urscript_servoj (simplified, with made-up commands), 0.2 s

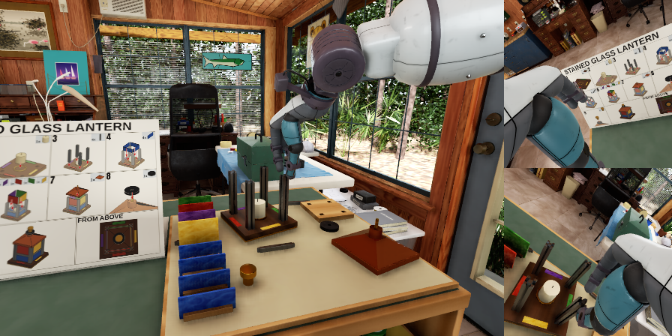R joints 4 121 36 114 76 -60 68, 750 -371 159, 6 -2 -100, 96 -26 6, 14, tips 21 34 153, 23 82 155, 8 53 92. L joints 142 45 -68 104 78 -100 55, 739 171 348, 0 0 -100, -100 0 0, 119, tips 22 14 152, 30 -130 154, 6 -130 154. Torso joints 285. Base. Camera 319 20 311, 79 -55 -26, -57 -82 0
right: servoj([0.0640, 2.1075, 0.6313, 1.9946, 1.3207, -1.0429, 1.1920])
right: rq_move(226)
right: set_thumb([0.021, 0.034, 0.153])
right: set_index([0.023, 0.082, 0.155])
right: set_middle([0.008, 0.053, 0.092])
left: servoj([2.4855, 0.7904, -1.1934, 1.8102, 1.3542, -1.7409, 0.9544])
left: rq_move(0)
left: set_thumb([0.022, 0.014, 0.152])
left: set_index([0.030, -0.130, 0.154])
left: set_middle([0.006, -0.130, 0.154])
set_torso([0.285])
set_base([0.000, 0.000, 0.0000])

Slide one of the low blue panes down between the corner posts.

right: servoj([0.0776, 2.1123, 0.6368, 1.9859, 1.3450, -1.0533, 1.1743])
right: set_thumb([0.020, 0.034, 0.153])
right: set_index([0.022, 0.082, 0.155])
right: set_middle([0.008, 0.054, 0.093])
set_base([0.000, 0.000, -0.0002])
